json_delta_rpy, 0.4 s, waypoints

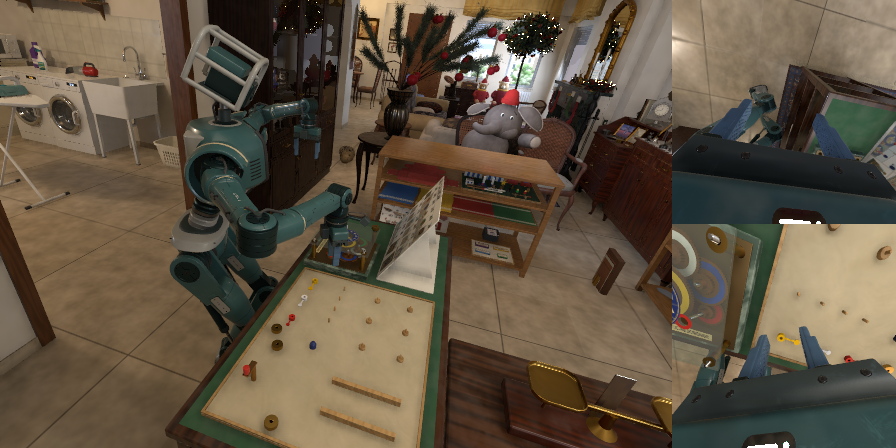R 389 -272 116, 1 2 -100, 19 -98 -2, 42. L 299 360 240, 0 -1 -100, 92 -38 0, 86. Base. Camera 281 -1164 714, 10 88 -47, 99 -7 9

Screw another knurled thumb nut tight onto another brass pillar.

{"right": {"position": {"x": -71.0, "y": -92.0, "z": -14.2}, "rotation": {"roll": -1.1, "pitch": 0.4, "yaw": 37.7}}, "left": {"position": {"x": -0.1, "y": 0.0, "z": 0.1}, "rotation": {"roll": 0.1, "pitch": 0.0, "yaw": 0.0}}}
